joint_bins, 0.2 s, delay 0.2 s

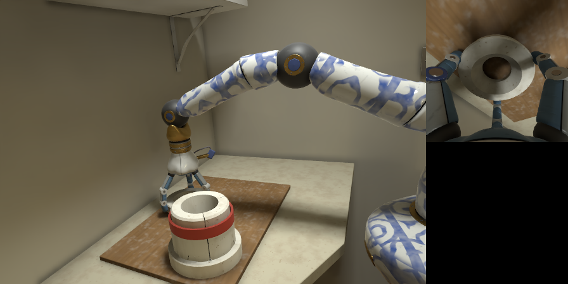R joints 14 57 7 56 -7 67 -108, 665 -111 42, 0 -1 -100, -19 98 -1, 124, tips 0 -71 147, 60 35 147, -60 36 147. Torso joints 525. Base. Camera 385 602 420, 25 -93 -27, -97 -22 -11

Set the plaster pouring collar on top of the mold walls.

128 121 129 118 128 144 127 196 128 128 128 128 128 128 128 128 128 128 128 128 128
